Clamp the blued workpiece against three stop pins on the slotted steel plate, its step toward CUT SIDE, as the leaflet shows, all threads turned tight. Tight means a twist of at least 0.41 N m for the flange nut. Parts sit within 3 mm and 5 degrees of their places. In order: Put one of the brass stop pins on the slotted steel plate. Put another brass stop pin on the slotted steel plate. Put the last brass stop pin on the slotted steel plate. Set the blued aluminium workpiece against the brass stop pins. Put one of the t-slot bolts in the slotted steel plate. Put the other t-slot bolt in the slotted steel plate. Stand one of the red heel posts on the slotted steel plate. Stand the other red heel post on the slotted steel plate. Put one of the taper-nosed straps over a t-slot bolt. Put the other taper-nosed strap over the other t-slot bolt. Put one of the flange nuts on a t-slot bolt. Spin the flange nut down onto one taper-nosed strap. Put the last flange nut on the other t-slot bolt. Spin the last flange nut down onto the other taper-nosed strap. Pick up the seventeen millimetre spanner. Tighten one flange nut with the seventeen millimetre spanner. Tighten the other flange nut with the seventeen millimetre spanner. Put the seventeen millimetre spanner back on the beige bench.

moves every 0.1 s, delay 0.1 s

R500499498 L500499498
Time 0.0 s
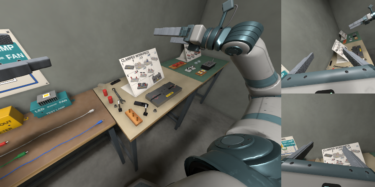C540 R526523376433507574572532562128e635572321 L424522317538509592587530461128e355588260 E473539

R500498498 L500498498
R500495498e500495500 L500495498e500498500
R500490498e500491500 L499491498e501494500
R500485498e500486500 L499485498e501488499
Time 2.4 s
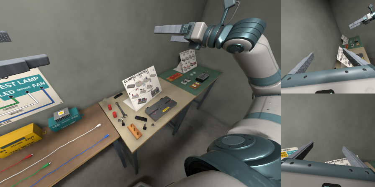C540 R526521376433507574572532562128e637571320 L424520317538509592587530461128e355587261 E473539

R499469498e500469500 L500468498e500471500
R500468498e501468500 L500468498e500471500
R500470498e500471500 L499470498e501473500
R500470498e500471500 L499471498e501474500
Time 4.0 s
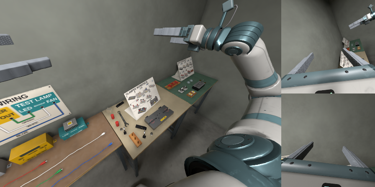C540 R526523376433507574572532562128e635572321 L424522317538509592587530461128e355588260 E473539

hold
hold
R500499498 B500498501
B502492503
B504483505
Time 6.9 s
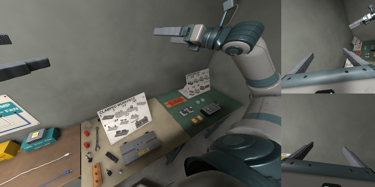C540 R526522376433507574572531562128e636572321 L423522316538509592587530461128e356587260 E473539

hold
hold
hold
hold
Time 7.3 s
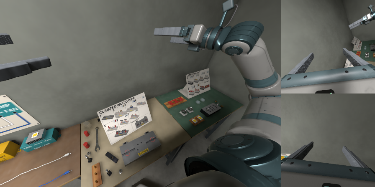C541 R526523376433507574572532562128e635572321 L424521317538510592587530461128e355587260 E473539

hold
hold
hold
hold
E507502
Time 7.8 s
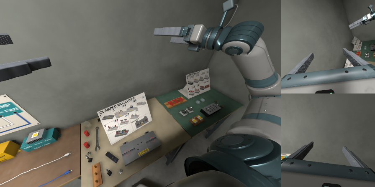C540 R526522376433507574572532562128e636572321 L424522317538509592587530461128e355587260 E473539

E529509
E559519
E585527
E593529
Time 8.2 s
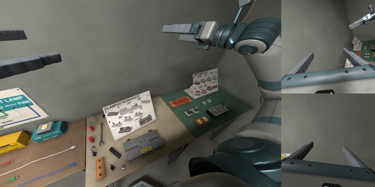C542 R540522373440507580577532555128e644572307 L433521324547509588583530453128e359587274 E479541

E579525
hold
hold
hold
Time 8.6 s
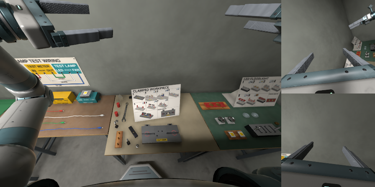C549 R587519351471507595591532525128e662569254 L469518341574509567562530428128e383584319 E498548

hold
hold
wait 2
L498511498498502501500
L497524497495504501500
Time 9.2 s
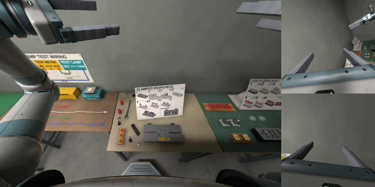C549 R590519349473507596592532523128e663569250 L472518342575509565560530426128e386584322 E500548

L495539495493507502500
L493549492492508503500
L492558489491510505500
L492564487491511506460e489553463
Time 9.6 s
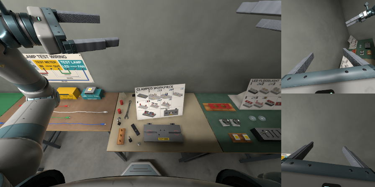C549 R590519349473507596592532523128e663569250 L471529341579515559555527421128e383593317 E500548

L491567485491511506460e490554459
L491569483492511506460e492553455
L491569482492511507460e492549453
L492569482493511508460
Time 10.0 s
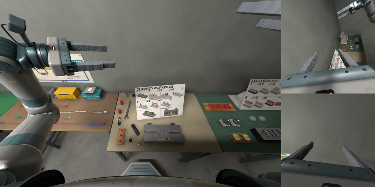C549 R590519349473507596592532523128e663569250 L469550337584526547543522412088e379611304 E500548

L491568481493511508474
L491569480494511508500
L491568480494510508500
L491568479495510508500e498529452
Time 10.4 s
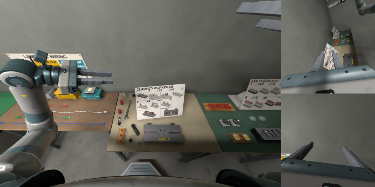C549 R590519349473507596592532523128e663569250 L466574331587536534530518406032e377625288 E500548

L490568479495509509500e499527453
L490568479495509509500
L490568479495508509500
L490568479495508509500
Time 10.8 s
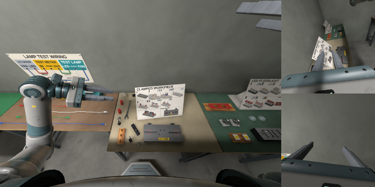C549 R590519349473507596592532523128e663569250 L463596325586546523518515403032e376635271 E500548

L490568478496507509500
L490567478496507509500
L490567478496506509500e502512457
L490567478497506508500e504511459
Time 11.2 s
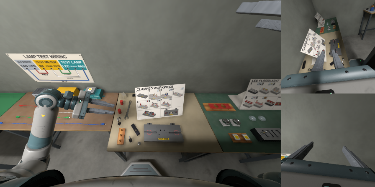C549 R590519349473507596592532523128e663569250 L461619318583554513508511401032e375640255 E500548

L491567478497505508500e504509459
L491567478497504509500e503507461
L491567478497503509500e504505463
L491567479497503509500e505505465
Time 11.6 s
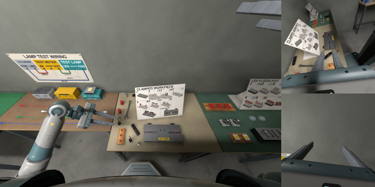C549 R590519349473507596592532523128e663569250 L458641312578562506501508400032e376644241 E500548

L493567479497502509500
L494565480497501508500
L496561481497500508500
L497554483497499507500e510505477
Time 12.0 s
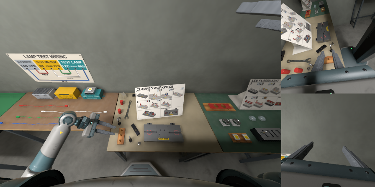C549 R590519349473507596592532523128e663569250 L455663305572569501498504400032e378645230 E500548

L500544486497499507500e511506483
L503535489
L503522493499500504500
hold
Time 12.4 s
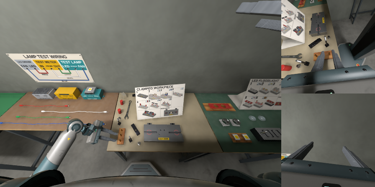C549 R590519349473507596592532523128e663569250 L455679301567574499498501400032e381647223 E500548

hold
hold
hold
hold
hold
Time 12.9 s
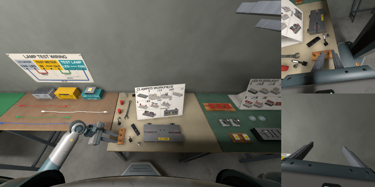C549 R590519349473507596592532523128e663569250 L456682300566575499498500400032e382647222 E500548

L499499499
hold
L498499498
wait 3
L504508500
L508517501499499500500
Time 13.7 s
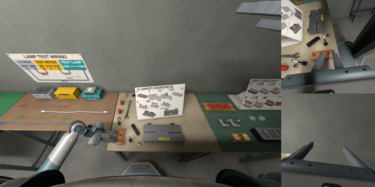C549 R590519349473507596592532523128e663569250 L455682300566575499498500400032e382647222 E500548

L511522501
L511521500
L510518499
L508515499
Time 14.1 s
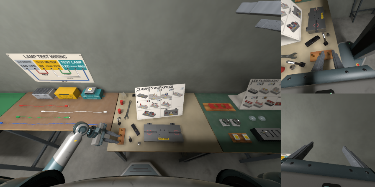C549 R590519349473507596592532523128e663569250 L459688300566575499499499400032e385649222 E500548

L507512499
L505509499
L503506499
hold
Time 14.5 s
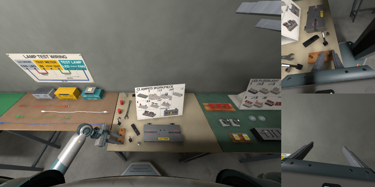C549 R590519349473507596592532523128e663569250 L461693300566575499499499400032e387650222 E500548

hold
L500499499500500500468
hold
hold
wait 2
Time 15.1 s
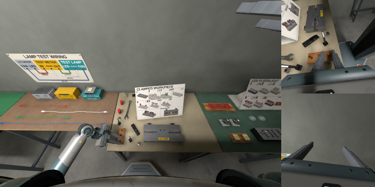C549 R590519349473507596592532523128e663569250 L462693300566576499499499400032e388650222 E500548

L499500499
hold
hold
hold
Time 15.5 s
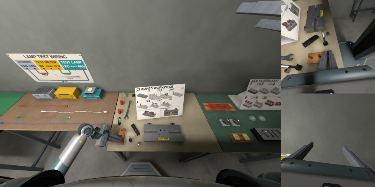C549 R590519349473507596592532523128e663569250 L462693300566575499499499400008e388650222 E500548

hold
L499489499e501501502
L499477499e498500505
L501461499500501500500e495498510
L503451498500502500500e492497516
L506443499500504499500e492498527
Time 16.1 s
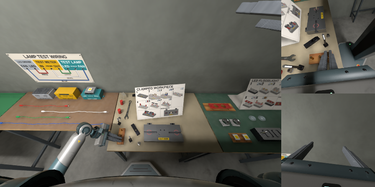C549 R590519349473507596592532523128e663569250 L462688300565576499499499400008e387650223 E500548

L510439501500505499500e494499538
L515436505500507499500e495498552
L519436508500508500500e489491566
L525439513500509500500e486483579
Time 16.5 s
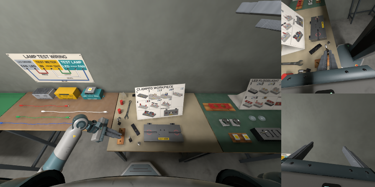C549 R590519349473507596592532523128e663569250 L465668301565576496495500400008e385650233 E500548

L529443516500509499500e492480584
L536450520500509499500e502479586
L542457522500508499500e515481584
L550468525500506499500
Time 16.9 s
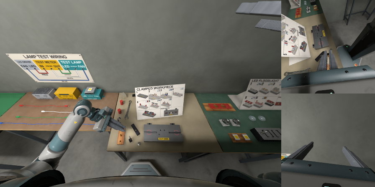C549 R590519349474507596592532523128e663569250 L474650306564576490485500401008e383644260 E500548

L555480526500505499500e538490566
L560494524e540493553
L561505522
L560516518501498499500
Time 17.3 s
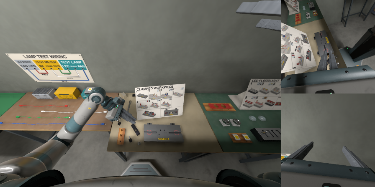C549 R590519349474507596592532523128e663569250 L492642314564576485478499402008e393640283 E500548

L559524515501496499500
L557532511501495500500
L555537508501494500500
L552542504501493500500
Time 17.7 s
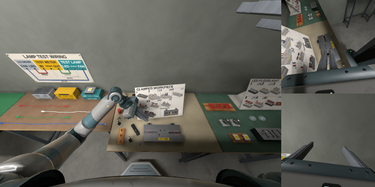C549 R590519349474507596592532523128e663569249 L512648320564575486480499402008e408643289 E500548

L549546501501492499500e539522478
L546549498501491499500
L543550496501491499500
L536548494501491500500
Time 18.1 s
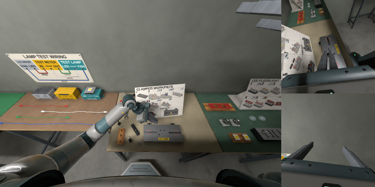C549 R590519349474507596592532523128e663568249 L528663321565575491488499401008e421649284 E500548

L529545494501492500500
L519540494501494500500
L512533494
L505522496500498500500
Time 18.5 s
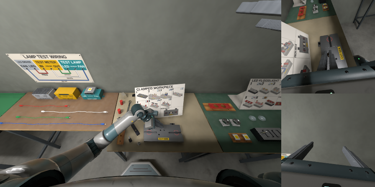C549 R590519349473507596592532523128e662568250 L539678320566575497496500400008e428654276 E500548

hold
L500503498500499500500
L499500499
hold
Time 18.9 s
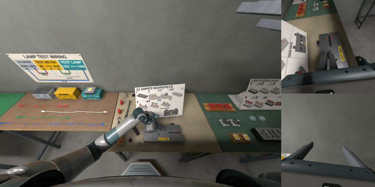C549 R590519349473507596592532523128e663568250 L541684319566575499498500400008e429655273 E500548

hold
L499500499
L498502499
L498504499
L497506500
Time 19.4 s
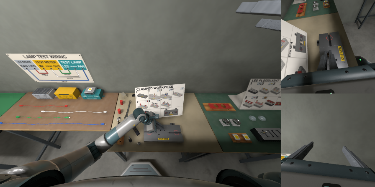C549 R590519349473507596592532523128e662568250 L541684319566576499498500400008e429655273 E500548

L497506500
L497506500
L498505499
L499504499
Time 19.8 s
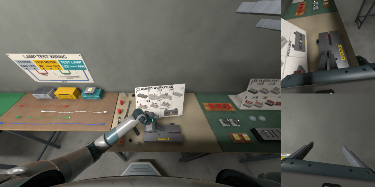C549 R590519349473507596592532523128e663568250 L540686319565576499498500400008e428655273 E500548

L499503499e503501497
L499502499
L499502499
L499502499
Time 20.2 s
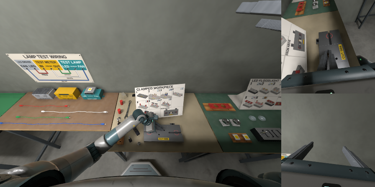C549 R590519349473507596592532523128e662569250 L540688319566576499498500400008e428656272 E500548

L499502499
L499503499
L499504499
L499505499
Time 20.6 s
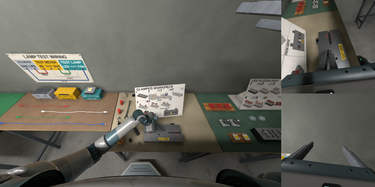C549 R590519349473507596592532523128e662569250 L540689319566576499498500400008e429656271 E500548

L499505499
hold
L499502499
L499501499
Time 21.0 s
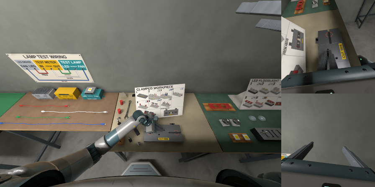C549 R590519349473507596592532523128e662569250 L540691319565576499498500400008e428656271 E500548

L499501499
hold
hold
L499500499500500500512
hold
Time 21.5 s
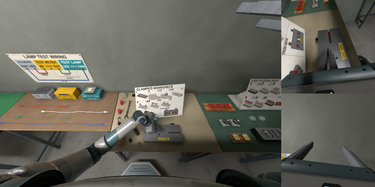C549 R590519349473507596592532523128e662569250 L540691319566575499498500400008e428656271 E500548

hold
hold
L496494499
L490485499
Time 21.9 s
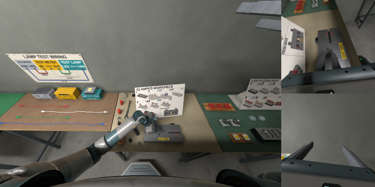C549 R590519349473507596592532523128e662569250 L540691319565576499498500400020e428656270 E500548

L481475500
L473468501
L462470501500501500500
L451479501500502500500e462492501
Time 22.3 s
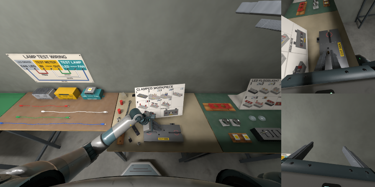C549 R590519349473507596592532523128e662569250 L534684319566576499499500400020e424655272 E500548

L442488499500503500500e453491496
L436495499e448490491
L433499498500502500500e444488488
L432501497e443485484
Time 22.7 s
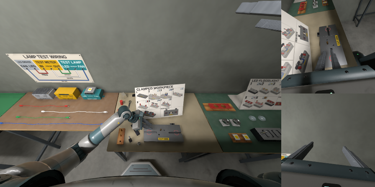C549 R590519349473507596592532523128e663569250 L516680320565576498496500400020e410653271 E500548

L431501496499501500512e444483482
L431501495
L432501493
L432500492
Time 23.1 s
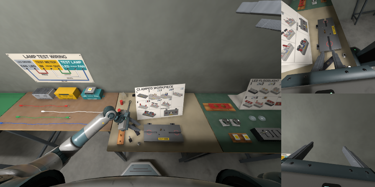C549 R590519349473507596592532523128e663569250 L493680319565576497495500400032e391647265 E500548

L432501490500499500500
L433500488
L437501485500498499500
L444501484
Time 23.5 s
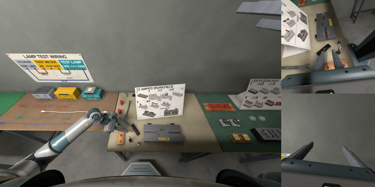C549 R590519349473507596592532523128e663569250 L471680316565576497496500400032e373639256 E500548

L454504485500498499500e469477470
L465508486
L477509489500499500500
L487506493
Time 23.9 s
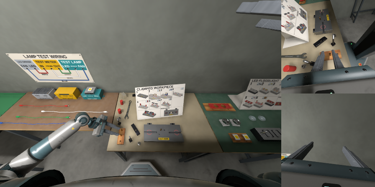C549 R590519349473507596592532523128e663569250 L457682311566575499498500400032e361630246 E500548

hold
L498501498
hold
hold
hold
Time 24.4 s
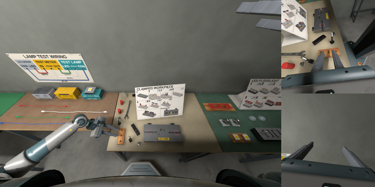C549 R590519349473507596592532523128e663569250 L455683310566575499499500400032e359628243 E500548

hold
hold
L501499499
hold
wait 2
